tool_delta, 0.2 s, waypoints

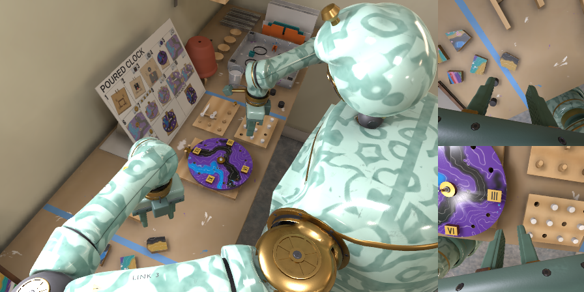R 162 763 751, 1 100 0, 3 0 100, 21. L -81 710 399, -1 100 1, 92 1 39, 50. Base. Camera 867, 6 75 66, 100 -9 0

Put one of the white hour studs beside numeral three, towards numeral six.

R442585513499499489500 L501501500500500500500
